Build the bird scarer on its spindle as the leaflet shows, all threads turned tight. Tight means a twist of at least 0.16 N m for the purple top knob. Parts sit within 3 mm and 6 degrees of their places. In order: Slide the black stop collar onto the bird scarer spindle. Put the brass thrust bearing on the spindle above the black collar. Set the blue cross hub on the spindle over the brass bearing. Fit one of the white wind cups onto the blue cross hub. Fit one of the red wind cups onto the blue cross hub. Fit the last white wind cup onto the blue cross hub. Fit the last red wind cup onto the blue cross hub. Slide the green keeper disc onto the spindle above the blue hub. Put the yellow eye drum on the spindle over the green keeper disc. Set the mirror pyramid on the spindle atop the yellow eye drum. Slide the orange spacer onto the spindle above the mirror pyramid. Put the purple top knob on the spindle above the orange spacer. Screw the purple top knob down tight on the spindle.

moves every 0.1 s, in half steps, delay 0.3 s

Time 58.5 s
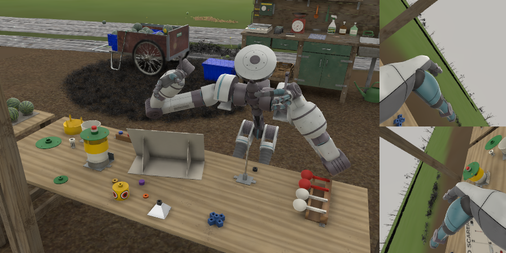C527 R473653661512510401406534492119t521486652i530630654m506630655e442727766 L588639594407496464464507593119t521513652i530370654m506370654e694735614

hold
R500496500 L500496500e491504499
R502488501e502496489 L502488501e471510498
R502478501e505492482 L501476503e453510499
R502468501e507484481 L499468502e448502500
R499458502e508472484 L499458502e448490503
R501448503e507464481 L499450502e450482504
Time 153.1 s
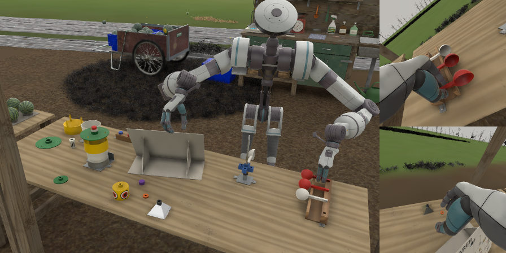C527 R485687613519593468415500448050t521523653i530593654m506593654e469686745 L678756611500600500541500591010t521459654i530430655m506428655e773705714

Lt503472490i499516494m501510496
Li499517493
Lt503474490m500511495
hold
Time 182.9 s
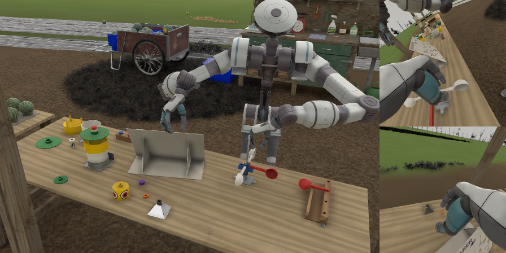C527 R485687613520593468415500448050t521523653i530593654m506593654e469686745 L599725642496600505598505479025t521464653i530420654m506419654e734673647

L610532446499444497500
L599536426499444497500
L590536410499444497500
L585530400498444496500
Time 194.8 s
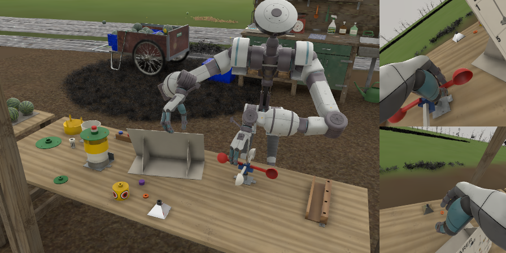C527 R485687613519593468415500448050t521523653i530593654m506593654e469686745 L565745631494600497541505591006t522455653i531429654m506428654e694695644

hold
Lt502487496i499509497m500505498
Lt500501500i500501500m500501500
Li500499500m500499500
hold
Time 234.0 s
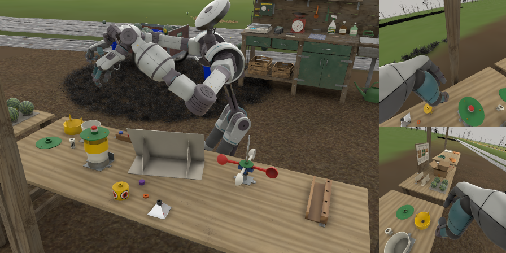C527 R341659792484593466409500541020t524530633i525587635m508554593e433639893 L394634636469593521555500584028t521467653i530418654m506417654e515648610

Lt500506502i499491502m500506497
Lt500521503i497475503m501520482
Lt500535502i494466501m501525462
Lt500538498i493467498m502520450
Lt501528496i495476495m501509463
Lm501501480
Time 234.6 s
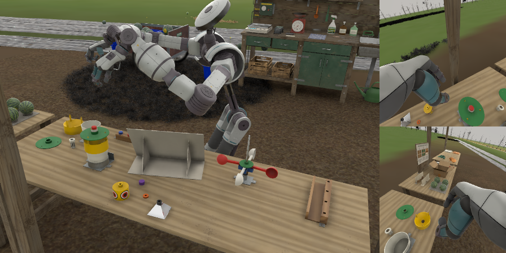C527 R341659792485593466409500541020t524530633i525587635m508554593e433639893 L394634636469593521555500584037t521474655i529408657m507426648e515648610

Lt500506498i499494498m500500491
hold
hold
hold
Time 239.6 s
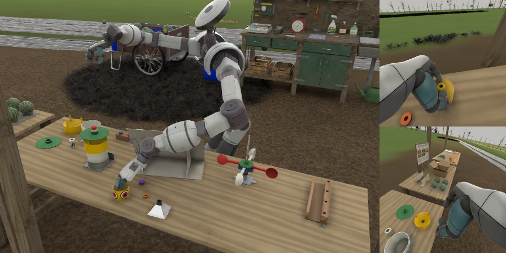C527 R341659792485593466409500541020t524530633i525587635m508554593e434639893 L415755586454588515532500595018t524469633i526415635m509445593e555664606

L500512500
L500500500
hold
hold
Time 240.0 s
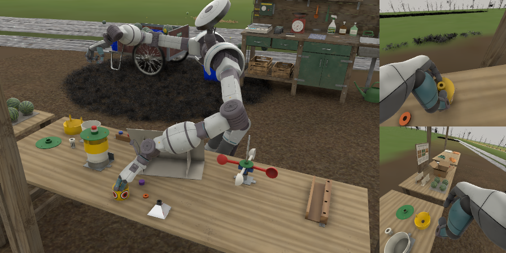C527 R341659792484593466409500541020t524530633i525587635m508554593e434639893 L415756586454588515532500595018t525469633i526416635m509445593e555665607

L500500500
Li499499500
hold
hold
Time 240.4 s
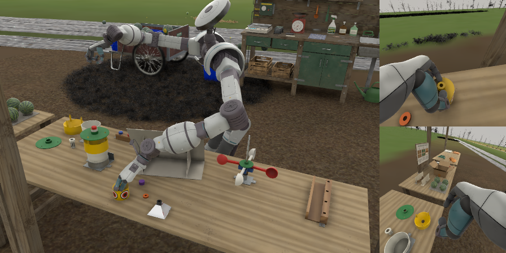C527 R341659792485593466409500541020t524530633i525587635m508554593e433639893 L415756586454588515532500595018t524469633i526416635m509445593e555665606

Lt500497500i500504500
Lt500495500
Li501505500
Li501505500
Lt500498500i501505500
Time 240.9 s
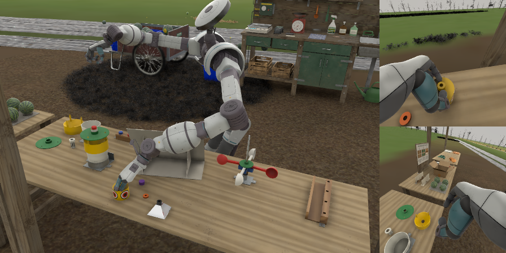C527 R341659792485593466409500541020t524530633i525587635m508554593e434639893 L415756586454588515532500595017t524468633i525416635m509445593e555665606

Li500505500
Lt499500500i499500500
Lt500500499i500502499m500500499
L500502500t500496498i501505498m500501496
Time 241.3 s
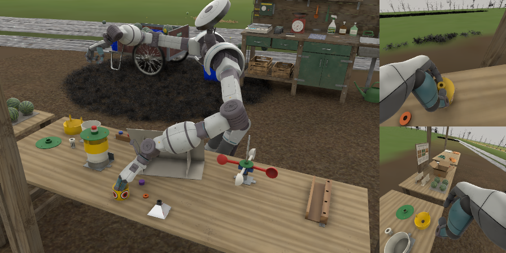C527 R341659792485593466409500541020t524530633i525587635m508554593e434639893 L415756586455588515532500595009t524464633i527422635m509445593e555665606

Lt501493497i501507496
Li501506497m500500496
Lt501492498i501508497m500500496
Lm500500496
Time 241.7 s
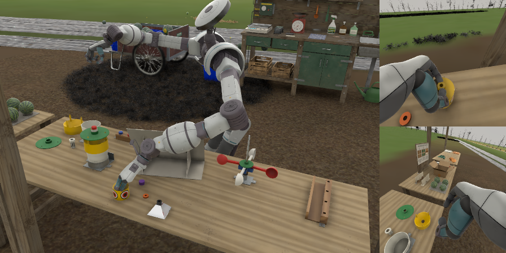C527 R341659792485593466409500541020t524530633i525587635m508554593e434639893 L415756586454588515532500595008t524463632i527425635m509446591e555665606

Lm500500496
Lm500500496
hold
L500494500m500500496
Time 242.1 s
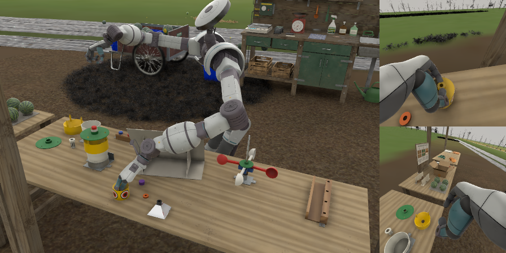C527 R341659792485593466409500541020t524530633i525587635m508554593e434639893 L415756586454588515532500595007t524463633i527425635m509446586e555665606

L500482500
L499456502499506502500
L501430506499516502500m500499498
L505406515500528500500
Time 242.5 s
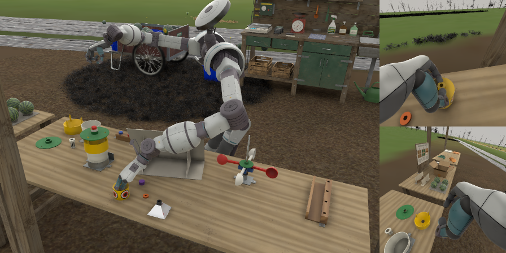C527 R341659792485593466409500541020t524530633i525587635m508554593e434639893 L416755586455588515532500595007t524462633i527425635m509446581e555665606

L510388525501540498500
L511382535502548501500
L511390538502548501500
L510404540502546501500
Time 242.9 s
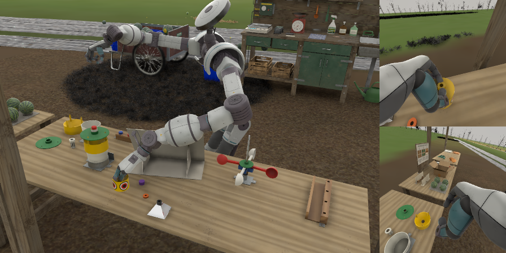C527 R341659792485593466409500541020t524530633i525587635m508554593e434639893 L416740589457588521544501590007t524462633i527425635m509445579e559657605

L509414541502546501500
L509418541502546501500
L510420544502546501500
L513416551502550501500
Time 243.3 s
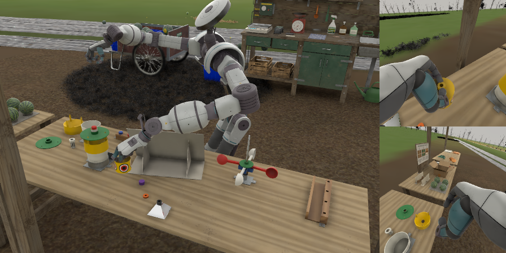C527 R341659792485593466409500541020t524530633i525587635m508554593e434639893 L419719597466588533570501571007t524462633i527425635m509445579e567643604

L514412561503554499500
L515410569503558499500
L517412577503562499500
L520420584500564500500
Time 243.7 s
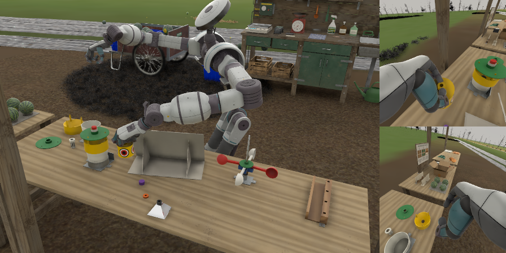C527 R341659792485593466409500541020t524530633i525587635m508554593e434639893 L422703607478588542590501544007t524462633i527425635m509445579e570638604

L520424591502564501500
L522434599503564499500
L526440604504562498500
L528450613501562498500e442538499
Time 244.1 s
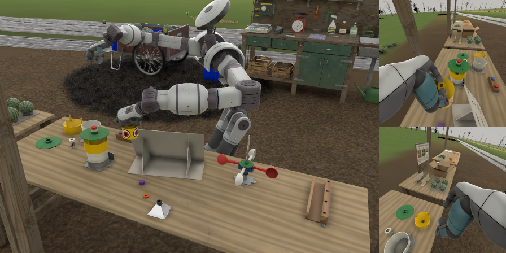C527 R341659792485593466409500541020t524530633i525587635m508554593e434639893 L427686623498588547600501503007t524462633i527425635m509445579e568638604

L530456621501564498500e436536500
L531460626501564498500
L532464632502562497500
L532466625502554497500
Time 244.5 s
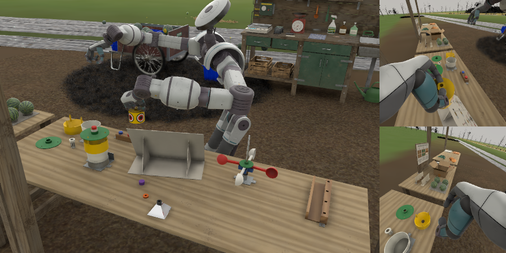C527 R341659792485593466409500541020t524530633i525587635m508554593e434639893 L434675645518589543592501461007t524462633i527425635m509445579e559645604

L529466611501546498500
L523468583501534498500
L517474556501522498500
L510484530503512499500
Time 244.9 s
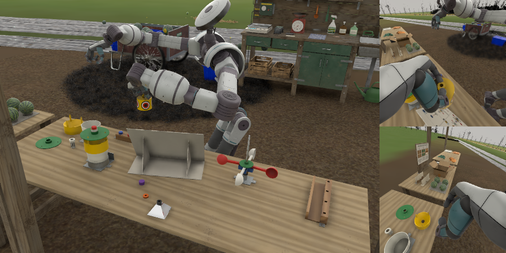C527 R341659792485593466409500541020t524530633i525587635m508554593e434639893 L441667670534588533570500428007t524462633i527425635m509445579e544653605

hold
L501498503
L500500500501500498500
hold
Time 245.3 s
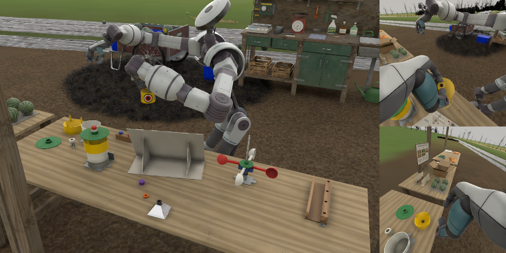C527 R341659792485593466409500541020t524530633i525587635m508554593e433639893 L444663680538588528559500419007t524462633i527425635m509445579e535656606

B499501500
B496504502
B491508504
B485513507
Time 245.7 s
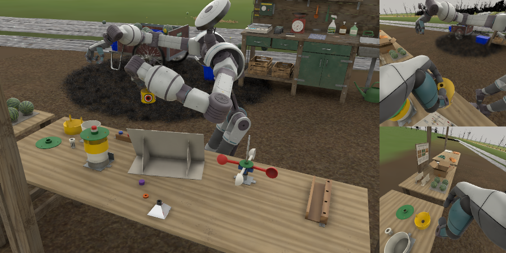C527 R341659792485593466409500541020t524530633i525587635m508554593e434639893 L444663680538588528559500419007t524462633i527425635m509445579e535656606

B480517509
B475522511
B471525513
B468529515
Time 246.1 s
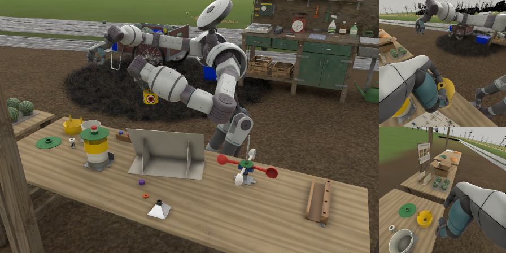C527 R345660786485593466408500540020t524530633i525587635m508554593e436639890 L450663676539588528560500420007t524462633i527425635m509445579e540656604

B464531516
B461534517
B459536519
B457538520
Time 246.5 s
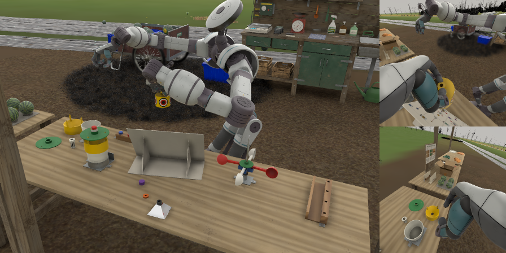C527 R359659770487593465407500536020t524530633i525587635m508554593e445639878 L468663663537588530563500422007t524462633i527425635m509445579e559656596

B455539520
L500500500 B454539520
B454539521
B455539521
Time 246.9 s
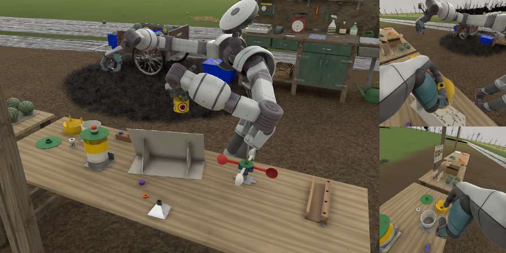C527 R380659748488593465405500531020t524530633i525587635m508554593e459639861 L495663648535588532567500426007t524462633i527425635m509445579e588656586

B456538520
B458536519
B461534518
B463532517
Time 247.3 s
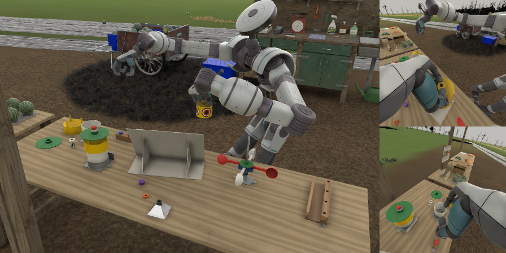C527 R404659726490593464403500526020t524530633i525587635m508554593e476639843 L524663632533588534571500430007t524462633i527425635m509445579e621656576

B466530515
B470526513
B475522511
B479518510
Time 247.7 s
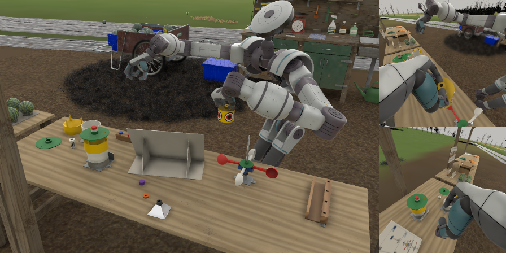C527 R425659708492593464402500521020t524530633i525587635m508554593e492639828 L550663620531588536575500434007t524462633i527425635m509445579e651656569

B484515508
B489510505
B494506502
hold
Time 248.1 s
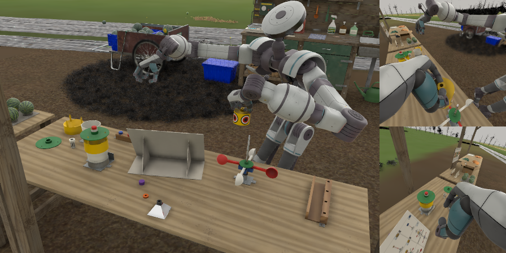C527 R439659697493593463402500518020t524530633i525587635m508554593e503639819 L567663614530588537577500436007t524462633i527425635m509445579e670656565

hold
hold
hold
hold
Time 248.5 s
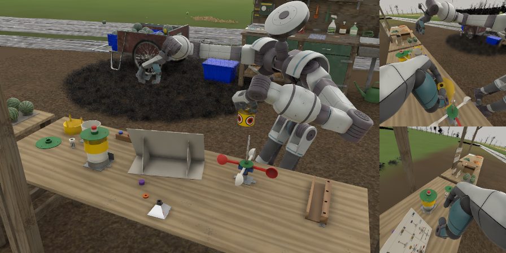C527 R443659695493593463401500517020t524530633i525587635m508554593e506639816 L571663612530588537577500437007t524462633i527425635m509445579e676656564

hold
L501510498
L498522499
L499544497
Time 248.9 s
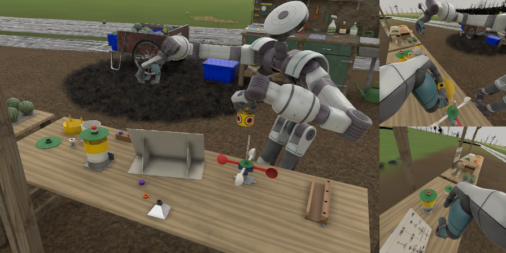C527 R442659695494593463401500517020t524530633i525587635m508554593e506639816 L570663612530588537577500436007t524462633i527425635m509445579e676656564

L500562496
L502574494
L502570494
L500552496
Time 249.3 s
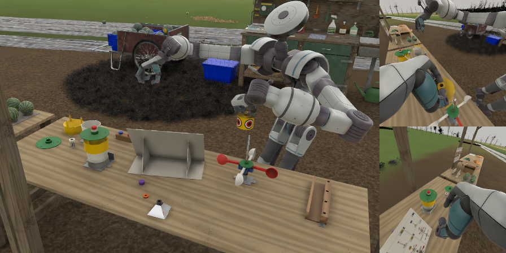C527 R442659695494593463401500517020t524530633i525587635m508554593e506639816 L570669612530588537577500436007t524462633i527425635m509445579e677657564

L501534498
L500516500i502509496m500499500
hold
hold
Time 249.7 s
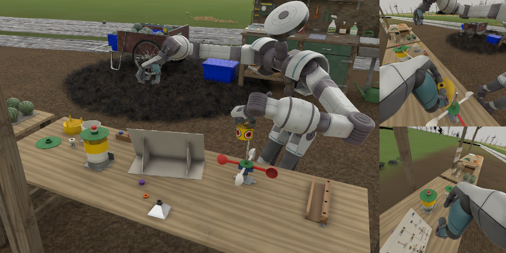C527 R442659695494593463401500517020t524530633i525587635m508554593e506639816 L570682611530588537577500436007t524462633i527425635m509445579e680660565

L506500509
L513502520
L524502534500502500500
L530504543
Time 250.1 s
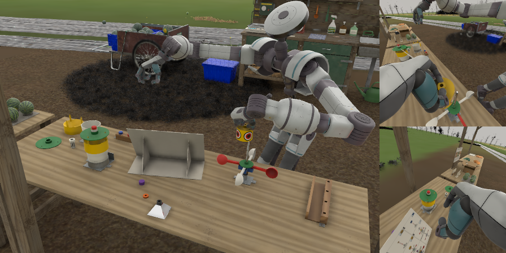C527 R442659695494593463401500517020t524530633i525587635m508554593e506639816 L570683611530588537577500436008t524462633i527425635m509444579e681661565

L533504545500504500500
L532506544e528480501
L524510534
L515516521
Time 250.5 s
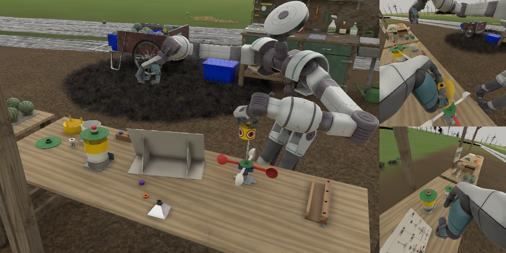C527 R442659695494593463401500517020t524530633i525587635m508554593e506639816 L575684618531588536576500436008t524462633i527425635m509444579e685659566

L506520509
L502524501
L500524500
L500520500
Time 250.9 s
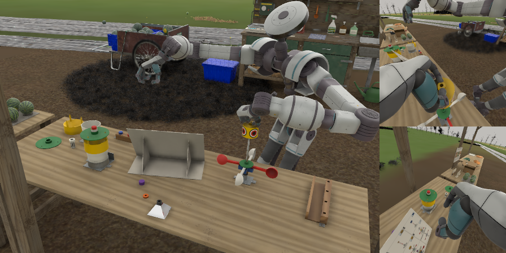C527 R442659695494593463401500517020t524530633i525587635m508554593e506639816 L580686624531588536576500435008t524462633i527425635m509444579e689656566

L500512500499502502500
hold
L500510500500500500500
hold
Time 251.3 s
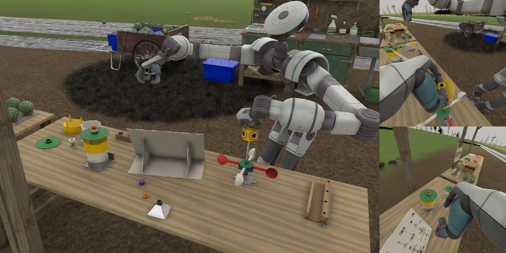C527 R442659695494593463401500517020t524530633i525587635m508554593e506639816 L580690624531588536576500435008t525463632i527425635m509444579e690657566

L498508499
L498504499
L498498499
hold
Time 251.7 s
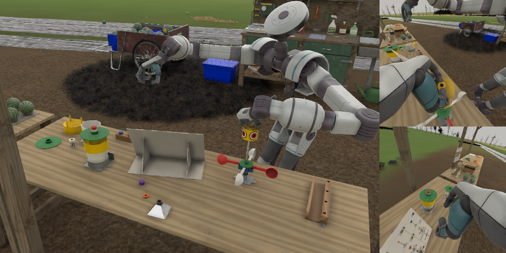C527 R442659695494593463401500517020t524530633i525587635m508554593e506639816 L580690624531588536575500434008t526463632i527425635m509444579e690657566

L498502499
L500506500
L500508500
L500506500
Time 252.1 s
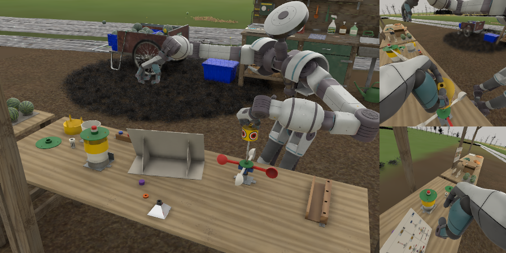C527 R442659695494593463401500517020t524530633i525587635m508554593e506639816 L580690624531588536575500434008t525463633i527425635m509444579e690657566

hold
hold
L500510500
L500524500
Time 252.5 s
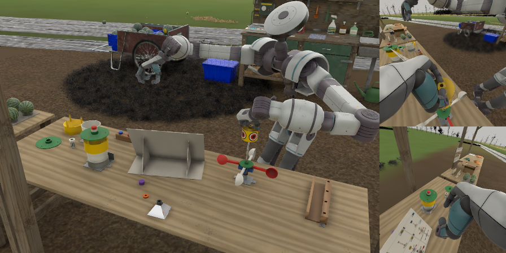C527 R442659695494593463401500517020t524530633i525587635m508554593e506639816 L580691624531588536575500434008t525463633i527425635m509444579e690657566

L500548500
L500568500
L502586501
L500594500
L502594501
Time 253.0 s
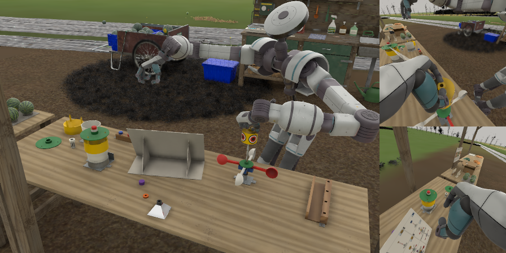C527 R442659695494593463401500517020t524530633i525587635m508554593e506639816 L579696624531588536575500434008t525463633i527425635m509444579e690658566

L500588500e497520505
L500566500
L500546500
L502530501
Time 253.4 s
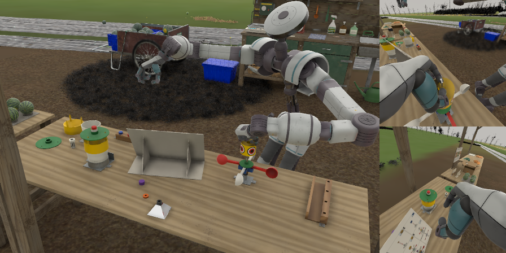C527 R442659695494593463401500517020t524530633i525587635m508554593e506639816 L580715624531588536575500434008t525463633i527425635m509444579e690664568

L501520503
L500510500
Lt501493498i501508495
hold
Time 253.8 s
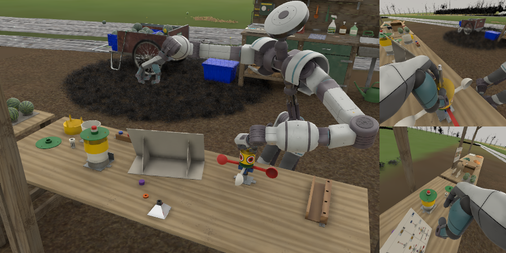C527 R442659695494593463401500517020t524530633i525587635m508554593e506639816 L580725624531588536575500434008t524463633i527425635m509444579e690666568

hold
hold
hold
L500500500
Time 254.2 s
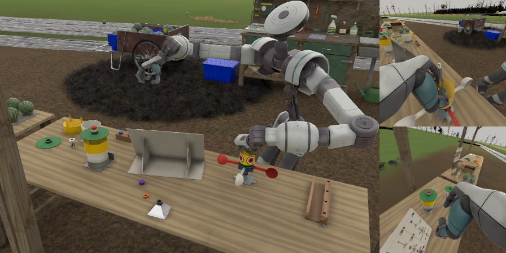C527 R442659695494593463401500517020t524530633i525587635m508554593e506639816 L580726624531588536575500434008t525463633i527425635m509444579e690667568

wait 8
Lt500496499i501506497
Lt500499500i500501500
Lt500501500i500499500
hold
Lt500501500i500499500
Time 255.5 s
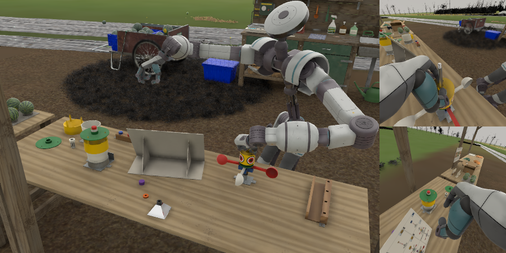C527 R442659695494593463401500517020t524530633i525587635m508554593e506639816 L580726624531588536575500434008t525463633i527425635m509444579e690667568

Lt500501500i500499500
Lt500505500i499496499
Lt500508501i499491500m500501505
Lt499507500i499493500m500502509
Lt498505501m500502509
Lm499500510
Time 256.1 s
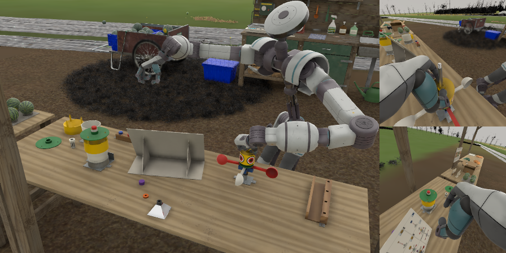C527 R442659695494593463401500517020t524530633i525587635m508554593e506639816 L579726624531588536575500434014t525467633i526421634m509444579e690667568

L500500500t499500500
L497500498t500497499i501503499m500500502
L490496489t500493498i501506498m500500496
L481490478t500492498i501508497
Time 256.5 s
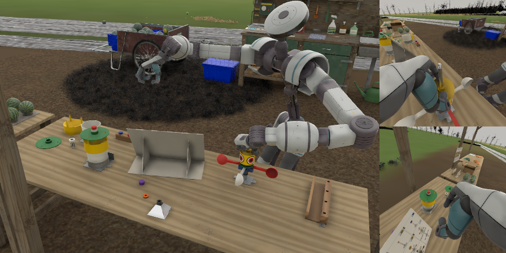C527 R442659695494593463401500517020t524530633i525587635m508554593e506639816 L579726624531588536575500434021t524472633i525416635m509446591e690667568

L469480466500498500500t500500501i499497501m500500499
L456474453500494500500t500502502m500500504
L437476439500480500500
L418490431501466498500
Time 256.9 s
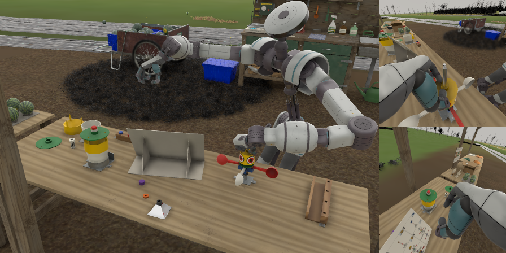C527 R442659695494593463401500517020t524530633i525587635m508554593e506639816 L577725621531588536575500434011t524466631i527422632m508446588e688667568

L402512431501454498500
L391532436500448500500e461524501
L388546441500442500500e462524504
L387548443500438500500e464526505
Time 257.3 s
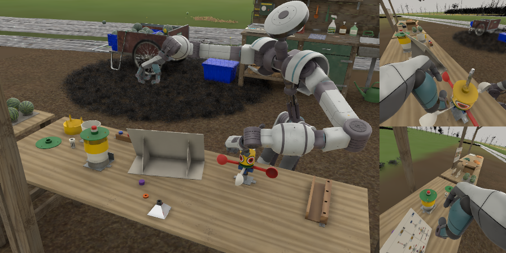C527 R442659695493593463401500517020t524530633i525587635m508554593e506639816 L563721609525588541585500448017t524468633i525415635m508446593e683670568

L392546443500436500500e465526506
L396544444499436502500e465524506
L396536444498436503500e461520506
L395532445498438503500
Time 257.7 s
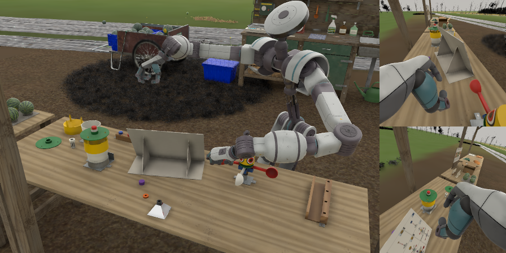C527 R442659695493593463401500517020t524530633i525587635m508554593e506638816 L539729597508587549599499486017t524468633i525415635m508446593e674676569

L398528445499438502500
L396522444499436502500
L393516441499436502500
L390512442498438503500
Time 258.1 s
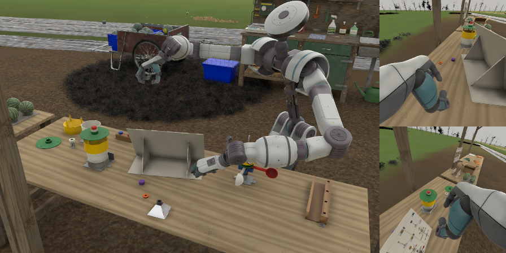C527 R442659695493593463401500517020t524530633i525587635m508554593e506639816 L517737585487586549596499528017t524468633i525415635m508446593e665681570

L385508439496438502500
L382510439496438502500e389540544
L380516438496440502500e376536554
L391530445496444502500e376532561
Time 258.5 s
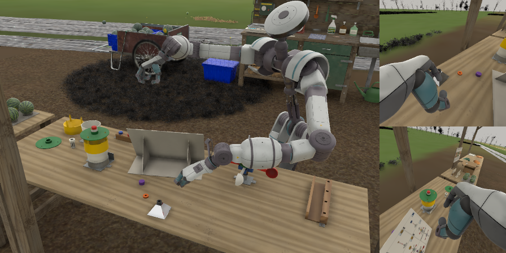C527 R442659695493593463401500517020t524530633i525587635m508554593e506639816 L494739573467585540575499566017t524468633i525415635m508446593e650687574

L419554460497454501500
L450570478497464501500
L479560489496480502500
L493538496
